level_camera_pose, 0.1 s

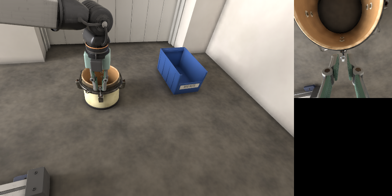R -111 407 468, 0 100 0, 100 0 9, 16. Base. Camera 555, 9 69 72, 99 -13 0
R472602367500600500600500509016 B500500500

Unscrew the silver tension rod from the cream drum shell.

R472602367500600500600500509000
